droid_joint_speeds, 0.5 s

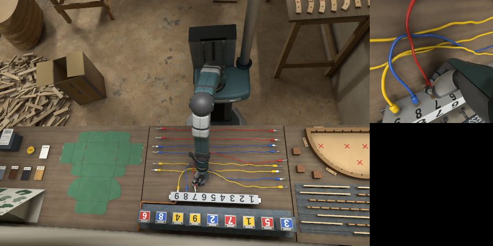R joints 7 50 116 -18 -127, 594 -106 28, 67 -57 -47, 0 64 -77, 1, tips 16 36 124, 16 59 125, 6 44 73. Torso joints 700. Base. Camera 755 30 1388, -37 -14 -92, -5 99 -14

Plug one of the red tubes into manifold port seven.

[-0.02, -0.03, 0.00, 0.03, 0.00, 1.00, 0.002, 0.013, -0.007, 0.003, -0.014, -0.009, 0.000, 0.001, -0.008, 0.000, 0.000, 0.000, 0.000]
